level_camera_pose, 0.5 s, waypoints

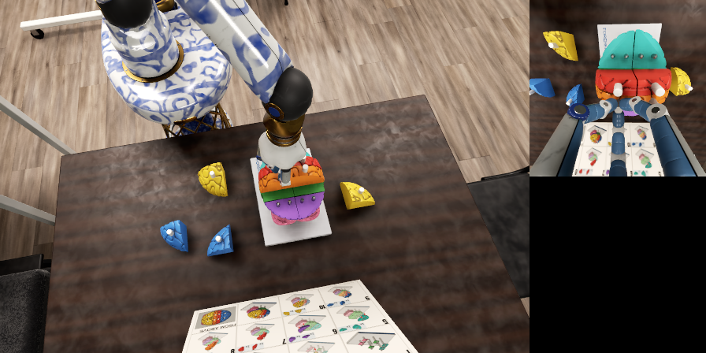R 14 608 267, -2 100 -3, 94 1 -35, 7, tips 0 -9 146, 9 6 146, -12 8 146. Base. Camera 1566, -3 92 38, 100 3 0
R504652317498600497594501465007t500500500i500500500m500500500 B500500500

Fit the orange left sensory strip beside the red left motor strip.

R503653317498600497594501465004t500499500
